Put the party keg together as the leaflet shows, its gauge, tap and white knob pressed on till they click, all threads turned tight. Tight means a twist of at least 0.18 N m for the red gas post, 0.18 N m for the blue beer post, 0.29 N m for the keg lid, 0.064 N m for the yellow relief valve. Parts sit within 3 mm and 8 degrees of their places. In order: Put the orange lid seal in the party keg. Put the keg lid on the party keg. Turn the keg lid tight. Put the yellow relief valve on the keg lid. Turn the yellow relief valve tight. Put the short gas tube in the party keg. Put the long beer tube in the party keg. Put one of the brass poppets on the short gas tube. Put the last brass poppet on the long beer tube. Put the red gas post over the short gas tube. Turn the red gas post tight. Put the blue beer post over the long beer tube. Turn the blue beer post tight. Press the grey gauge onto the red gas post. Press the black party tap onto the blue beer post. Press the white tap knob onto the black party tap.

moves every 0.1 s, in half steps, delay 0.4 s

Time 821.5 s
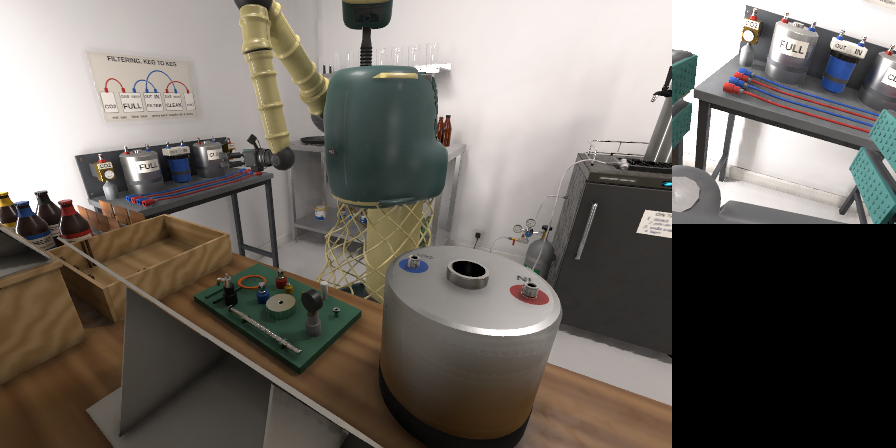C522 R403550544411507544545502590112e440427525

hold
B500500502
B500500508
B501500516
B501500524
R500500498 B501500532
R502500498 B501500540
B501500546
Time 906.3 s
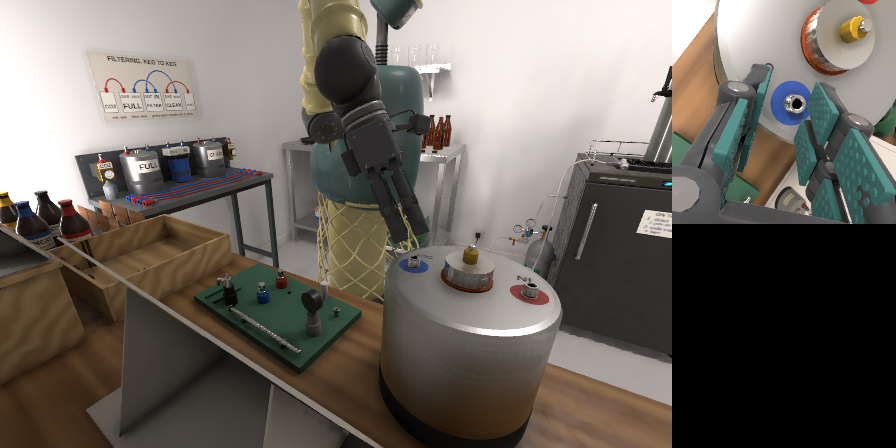C522 R525544356539587472477480405030e488408456

R469540531503526484500
R456554536509534484500
R452568540515542485500e368586494
R454580540519546489500e398582487
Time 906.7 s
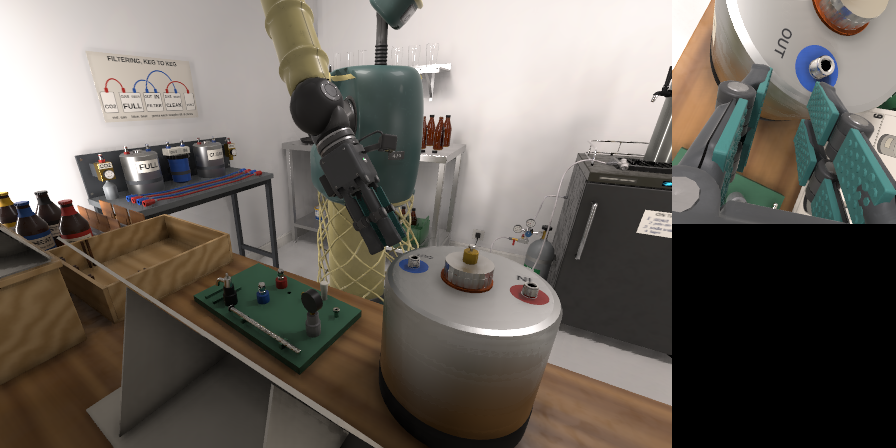C522 R519551362545580461459480411030e457414454

R458582538520546495500e427576483
R469576529516536499500e441576477
R481566519508524500500e451574476
R490552510504512500500e467558478
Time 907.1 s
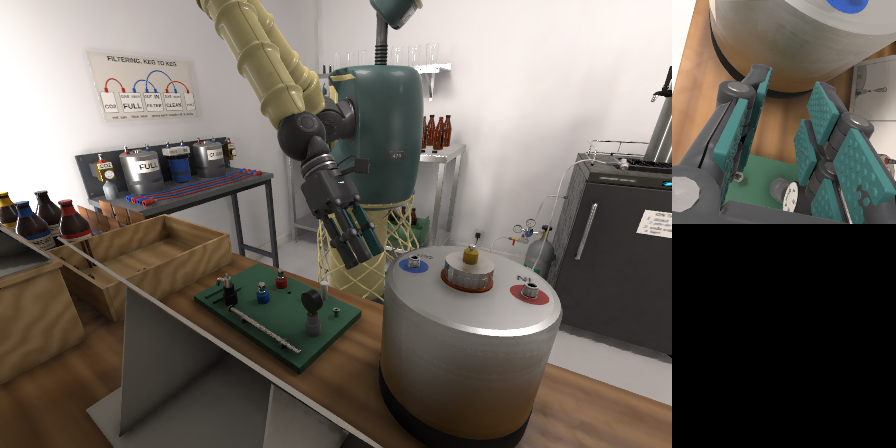C522 R510563369544577454436491423030e427430453

R496532504e483538487
R500514502e492518494
R502502502
hold
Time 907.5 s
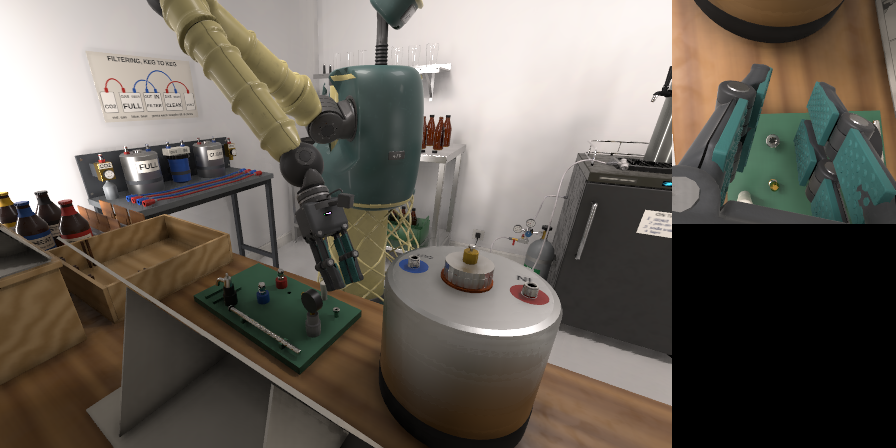C522 R503579375533582452418500443030e413447449

hold
R498518498
R496538494500500502500
R496542496
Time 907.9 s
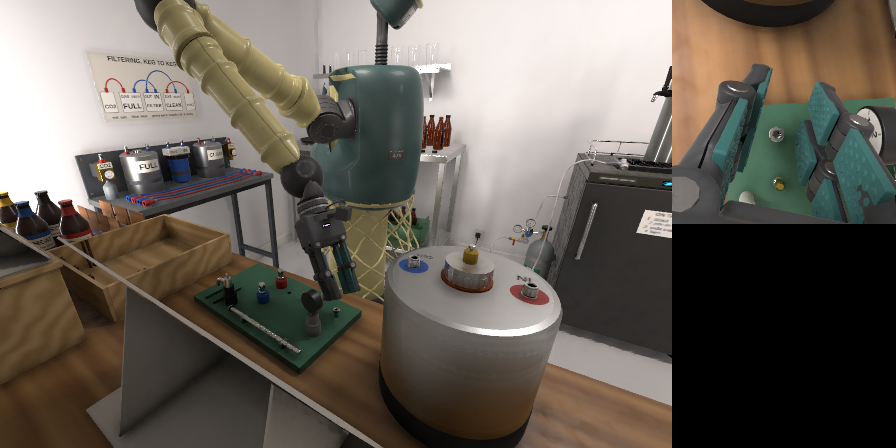C522 R503583376532582453417500444030e410452447

R498530498
R500514502
hold
hold
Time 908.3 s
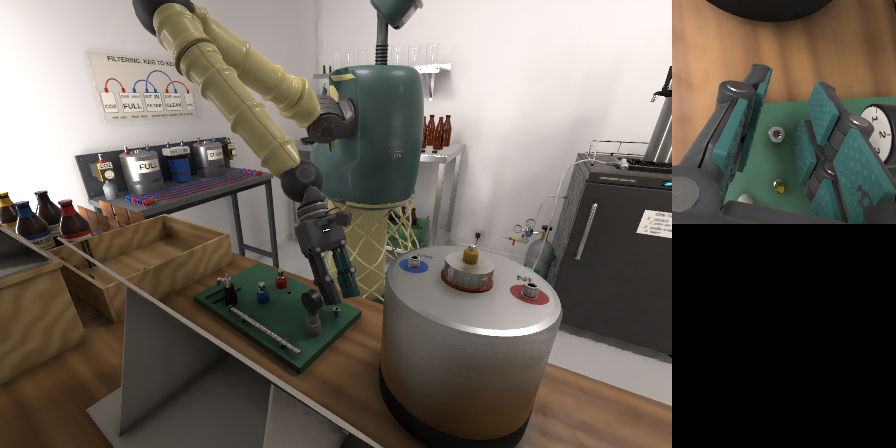C522 R502588375532582453417500444030e409458444

hold
R500500500500500500477
hold
hold
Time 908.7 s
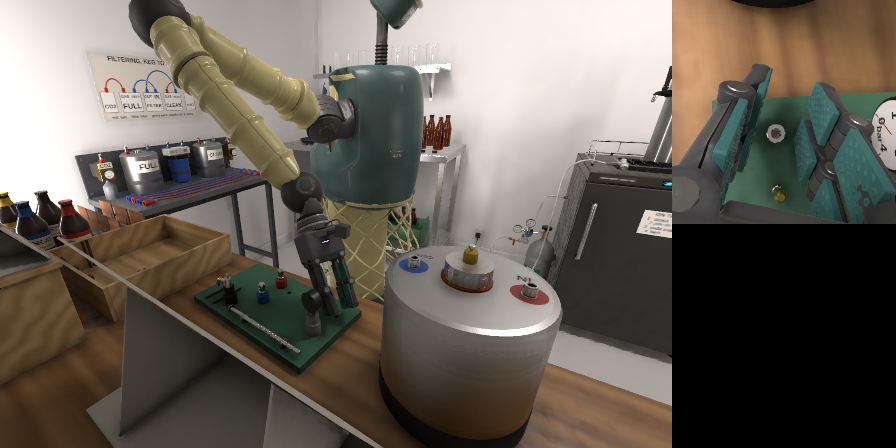C522 R502591375532582453417500444030e408460443

hold
hold
hold
R502494500
R502474500
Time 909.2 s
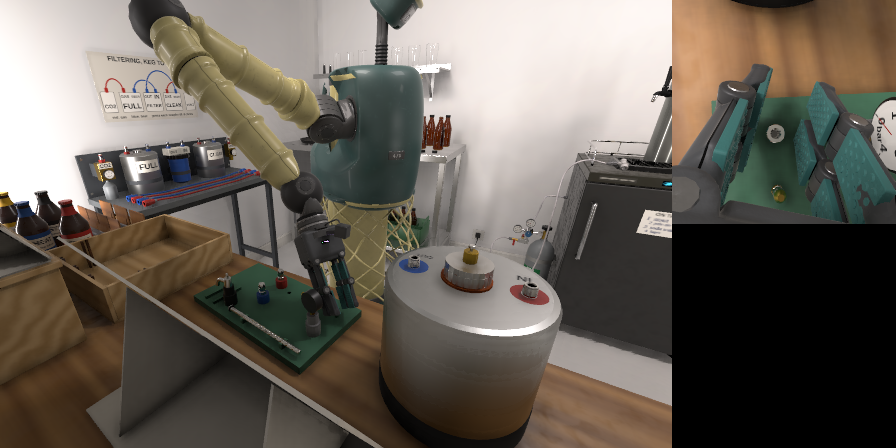C522 R502592375532582453417500444016e408460443

R502452502
R506426500
R512408495500498500500
R521402487500496500500
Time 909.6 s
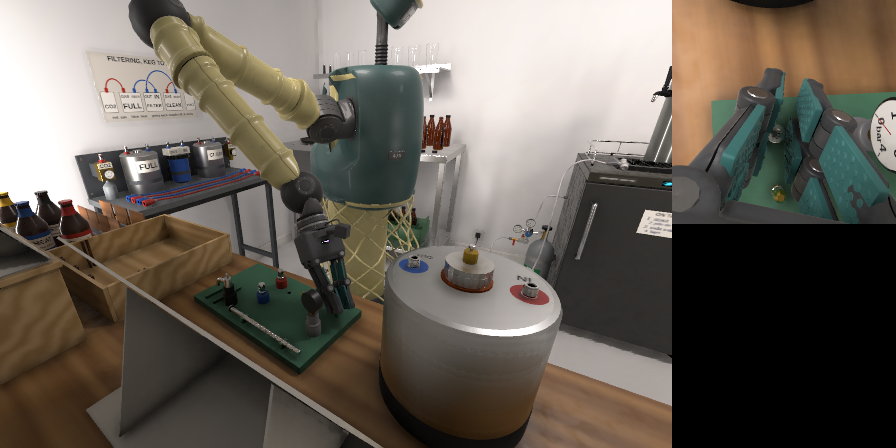C522 R502591375532582453417500444013e408458444

R527404481500496502500
R529418477500496502500
R531434479500496500500
R529442479
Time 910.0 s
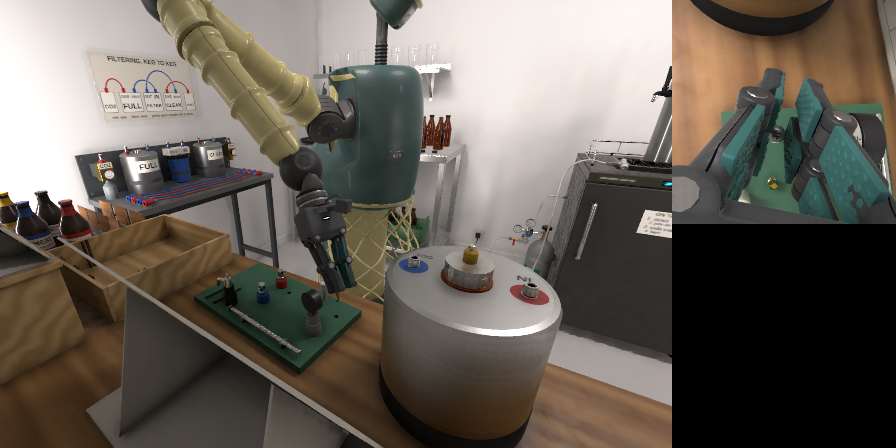C522 R503577375533582453418500443013e415444449

R529444475500496500500
R537446474e639440522
R543446474498496502500e617458521
R545446468498496500500e619466521
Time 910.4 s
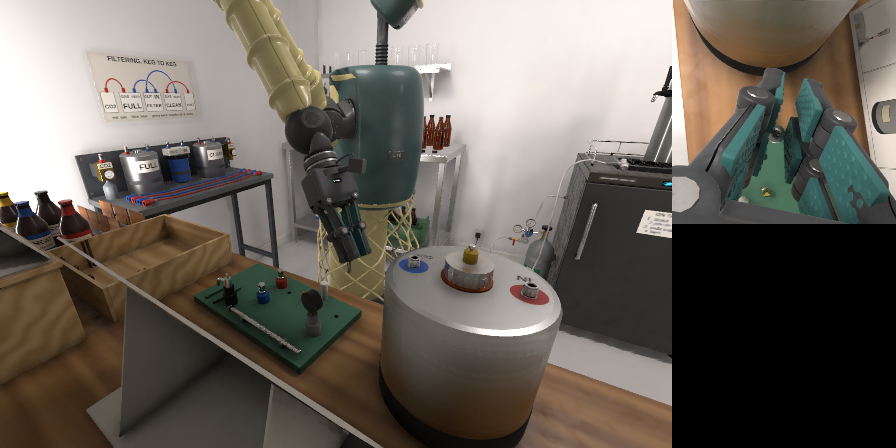C522 R509558370534582454419500441013e446416457

R554440456500496498500e633472520
R566440449500496500500e635484516
R574442447500496502500e622496509
R573450445500494500500e606506503
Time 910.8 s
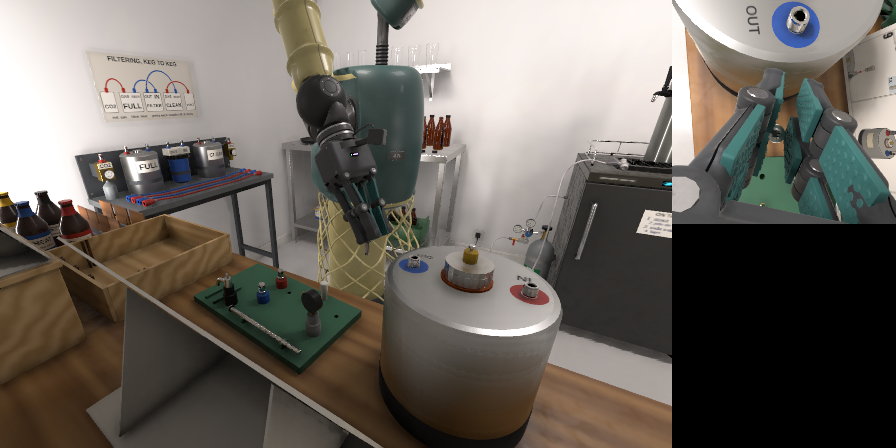C522 R516548365534582454421499439013e468407461

R573458443
R577468441498496498500
R581476440498494500500
R581490440498494500500
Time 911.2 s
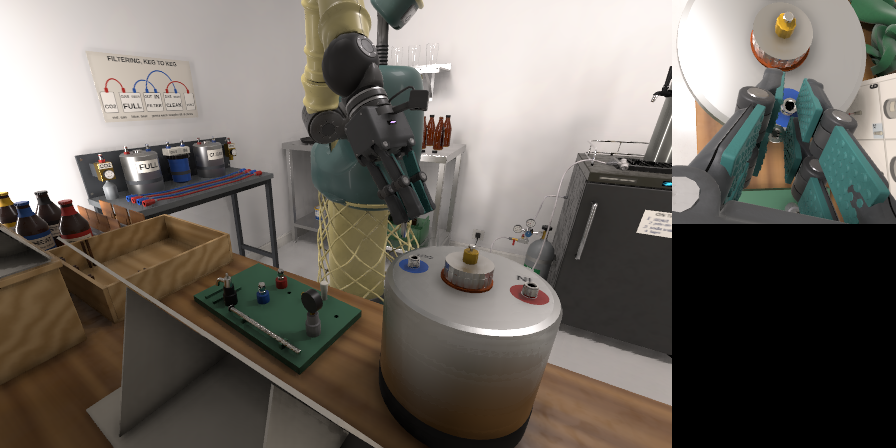C522 R529535354536582456423500437013e497403464

R579506439498496500500e540540456
R564528449498496498500e520538451
R544546464e510538452
R523548481e496528462
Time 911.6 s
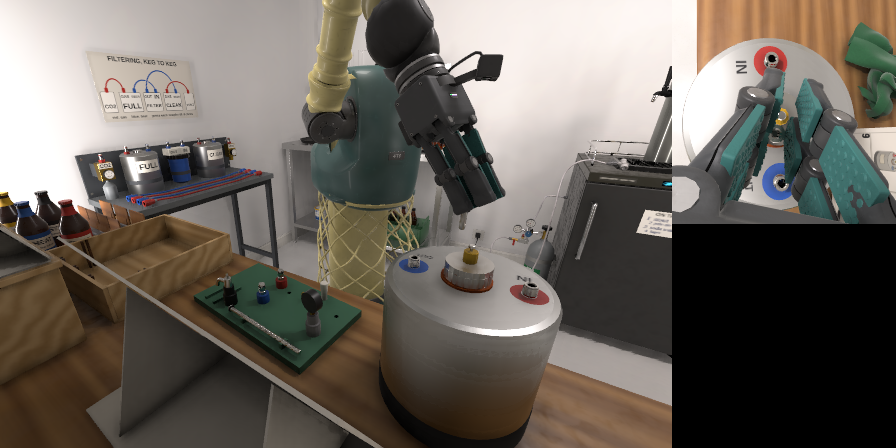C522 R545528341538582457425500434013e517408462

R508538492e489518473
R502520500e489506485
R498508502e494502494
Re498500498
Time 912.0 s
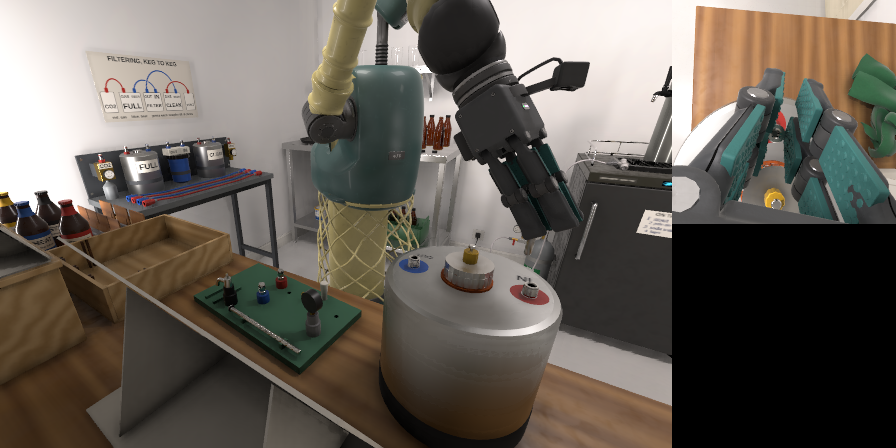C522 R560535330539582458427500432013e525418450

hold
hold
hold
hold
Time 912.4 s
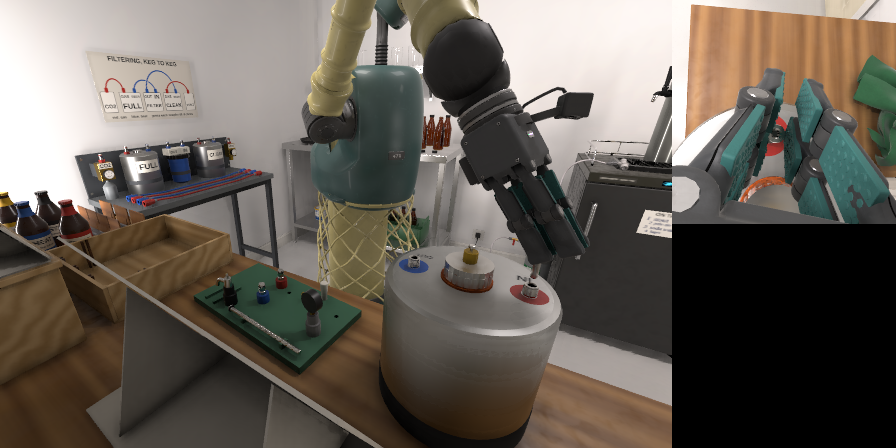C522 R560539329539582458427500432013e523419448

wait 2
R500500500
R500504500
R502508502
R502510502
R500510500
R500510500
R500510500
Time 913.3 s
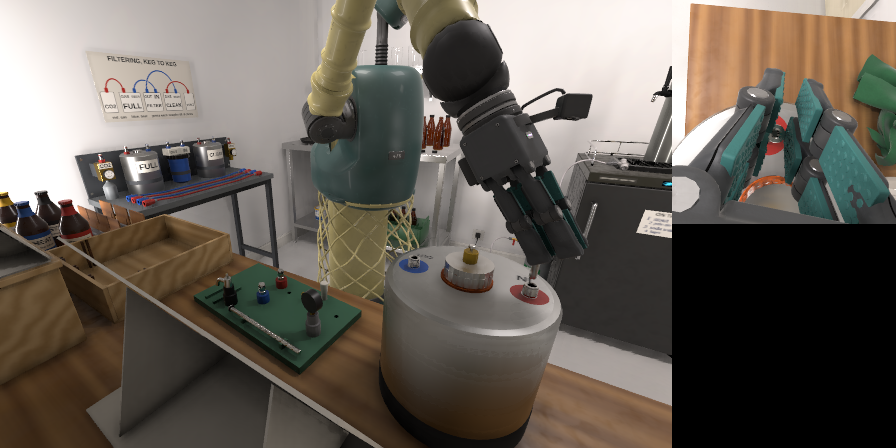C522 R560539329539582458427500432013e523419448

R500510500
R500512502
R500510502
R500510500
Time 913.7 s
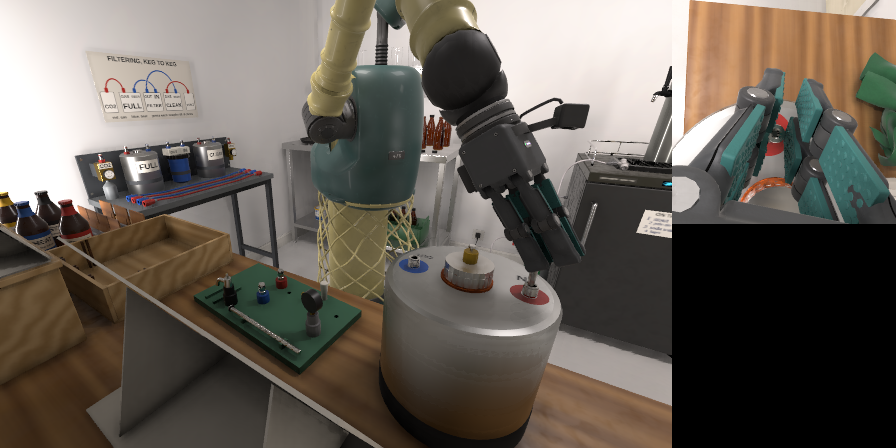C522 R560541329539582458427500432013e522420447

R500510500
R500510500
R500510500
R500510500
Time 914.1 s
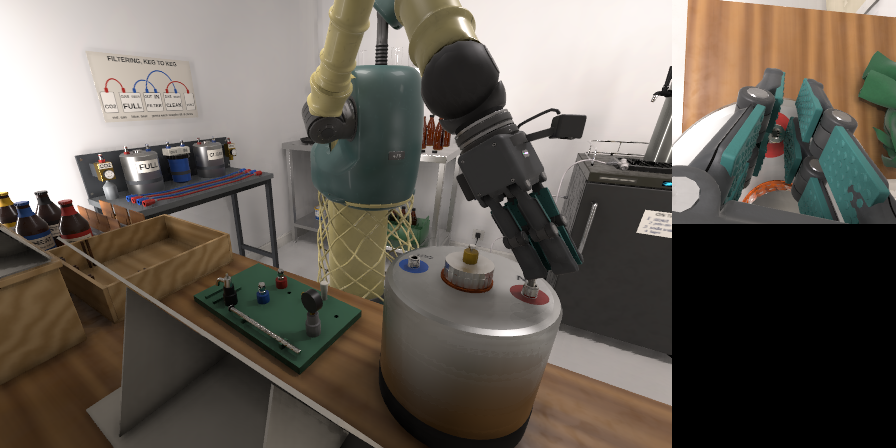C522 R561544329539582458427500432013e521420445

hold
hold
R500502502500500500514
hold
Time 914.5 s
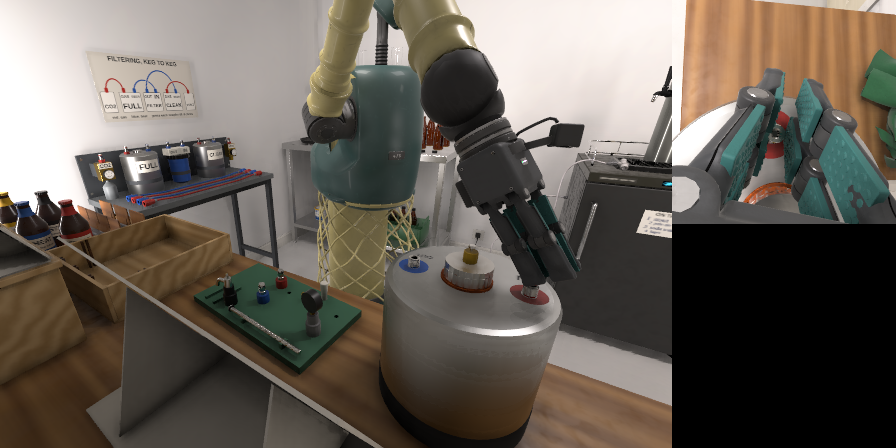C522 R560546329539582458427500432013e521421444

hold
hold
R500490500500498502500
R496468502502496502500
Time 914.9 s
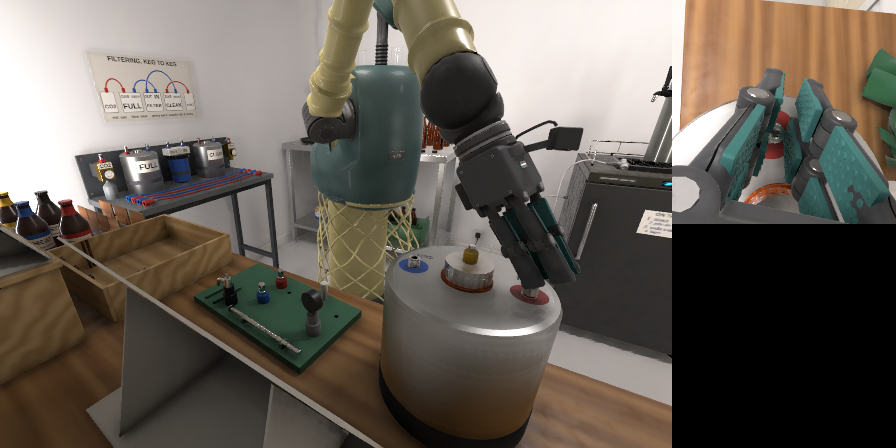C522 R560547329539582458427500432021e520422444

R486450507502490502500
R459444522504472506500
R433450531504456510500
R422468533503448512500
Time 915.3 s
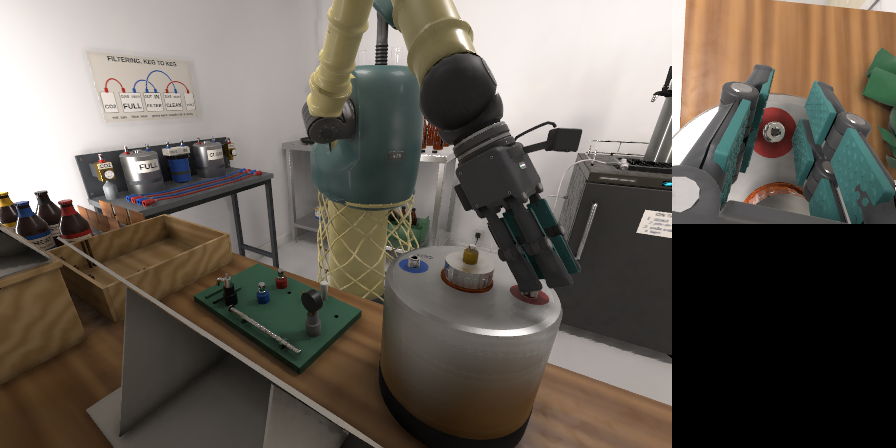C522 R560546329539582458427500431027e521422444

R425486531503444514500
R429496531501444516500
R428500533499444518500
R426502535499444518500
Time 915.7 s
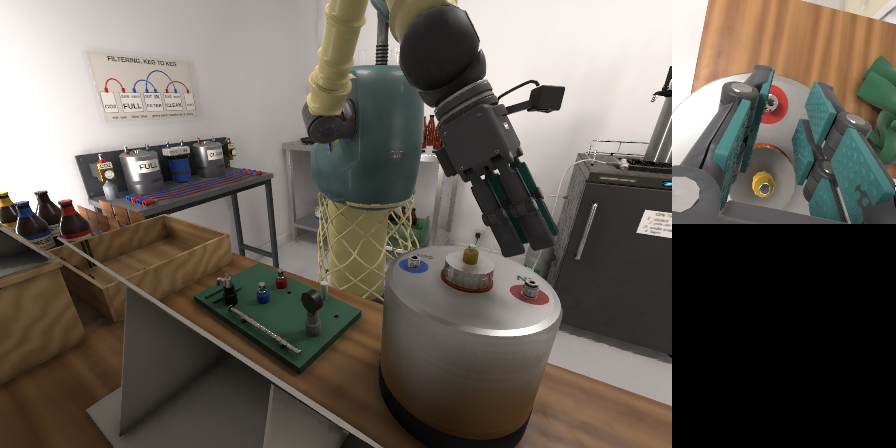C522 R552536333543584467442498419027e515416448

R426506533497444520500
R429510531495444520500
R429512531493446520500
R427514531491446522500
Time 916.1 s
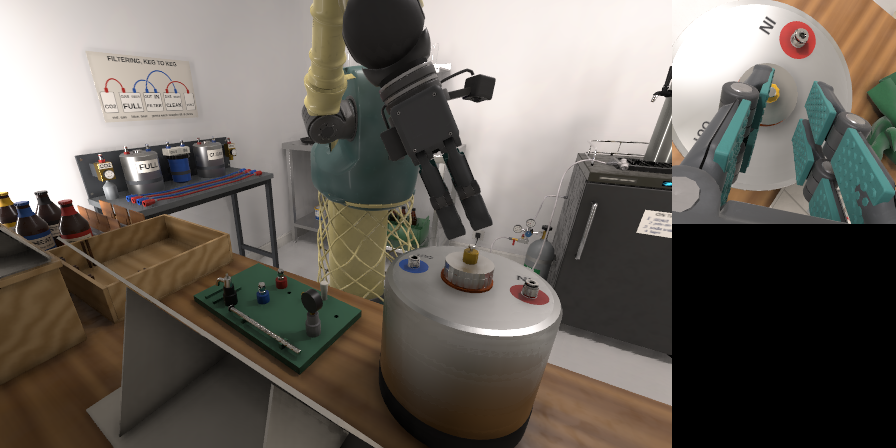C522 R537534340543589486480494402027e503414448

R429514531491446522500
R431516531491446522500
R431520531491446522500
R429522531489444520500
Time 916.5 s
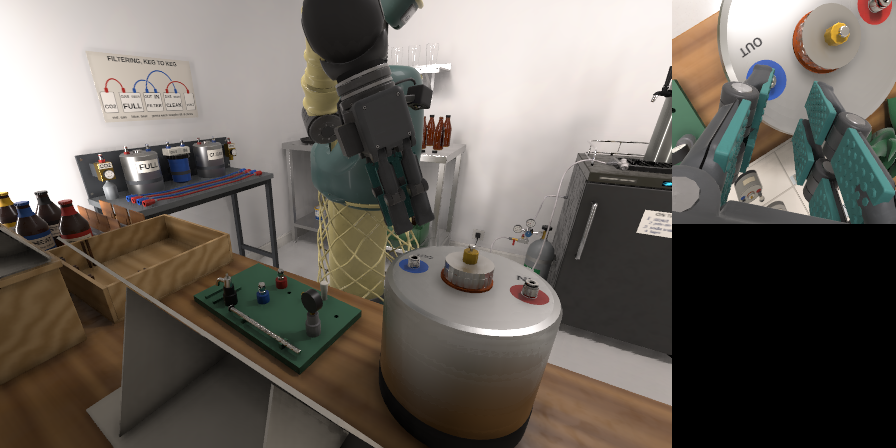C522 R521535347533594498521490403027e494413448

R429522529489444520500
R429524529489446520500
R431526529489446518500
R433528529489444516500
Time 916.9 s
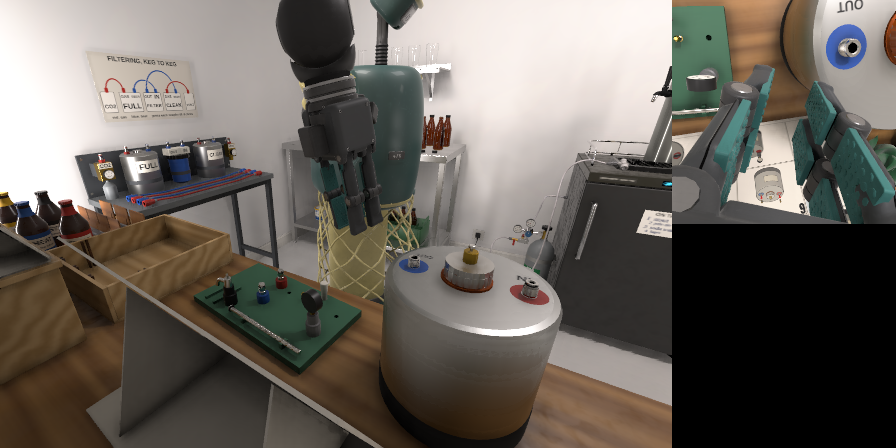C522 R504540354517598501563490423027e487411451

R433530529487444513500
R433532527487446511500
R435532527490444510500
R437536527490444508500
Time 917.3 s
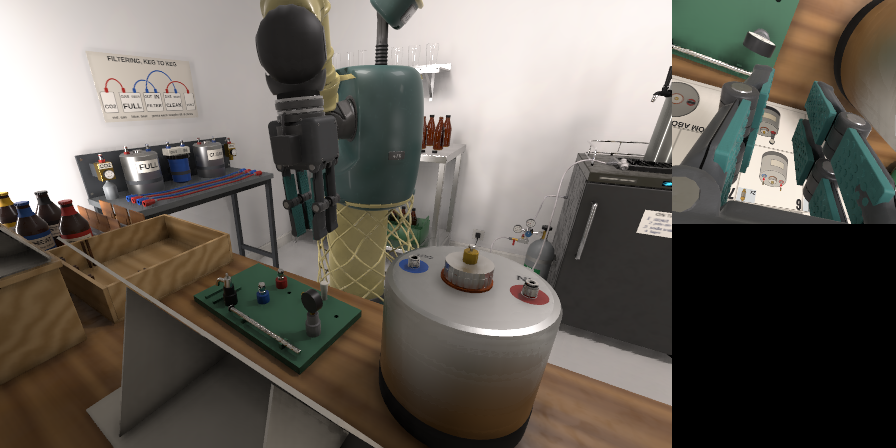C522 R489545360506600497590494456027e479409454

R437540525490444506500
R439544525492444504500
R441546525492444502500e387532515
R443550525492444500500
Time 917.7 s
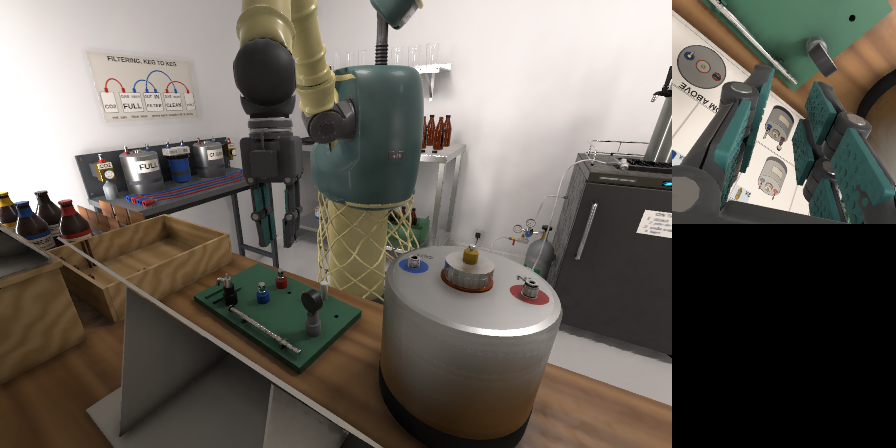C522 R476551366501600491600498492027e468409457

R447554524492444496500
R451562520492444494500
R457570518492448494500
R467574515494460494500
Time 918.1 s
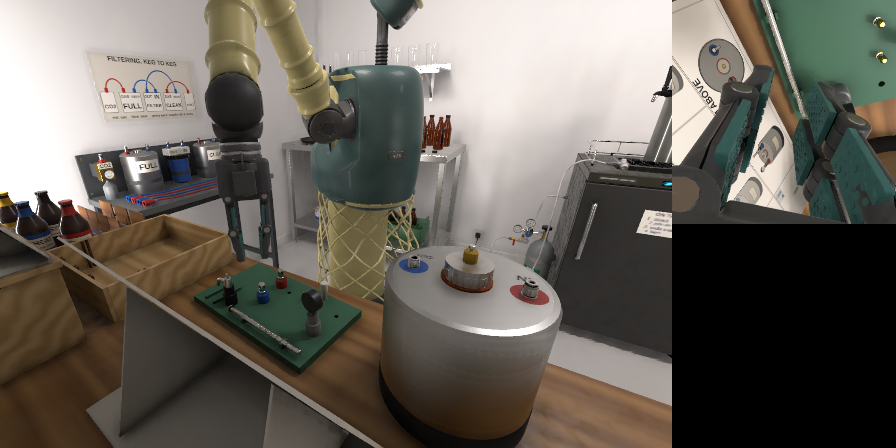C522 R461562372506599484592501539027e440417460

R480570509496474496500
R492554506498486498500
R500534504
R504512502
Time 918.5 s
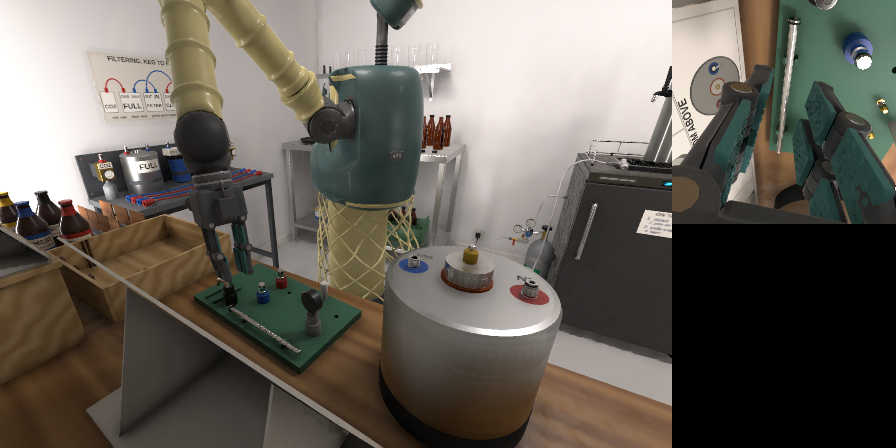C522 R452576376517597483569500572027e413433463

hold
hold
hold
R504520502
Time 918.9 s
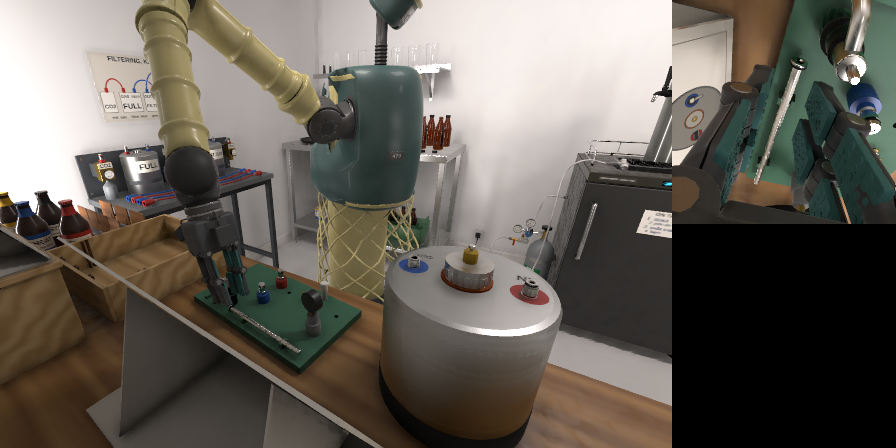C522 R450586377521597484562500578027e409440460

R508536502
R506538502
R502530502e499518484
R500516502
